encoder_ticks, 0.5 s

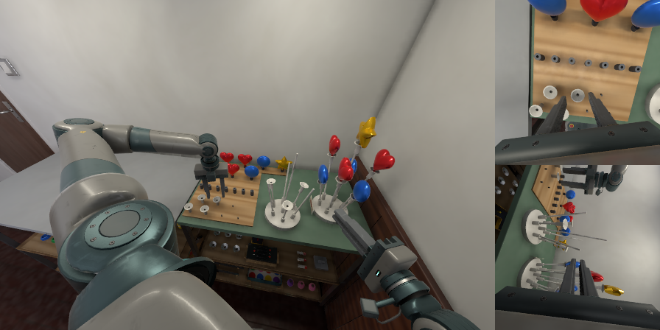R joints 11 2 -24 138 -140 66 -105, 500 86 240, 52 84 -12, 6 10 99, 9. L joints 80 95 -96 125 81 -77 -97, 360 530 79, 0 0 -100, 78 -62 0, 54. Torso joints 700. Base. Head 46 38. Camera 113 66 648, 54 57 -62, 72 -69 0
2170,2074,1779,3615,450,2803,850,9,2956,3131,956,3475,2972,1177,943,54,700,0,0,2048,2573,2480

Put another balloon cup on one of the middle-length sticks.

2169,2074,1779,3615,450,2803,850,10,2942,3125,944,3469,2956,1200,942,44,700,0,0,2048,2572,2480
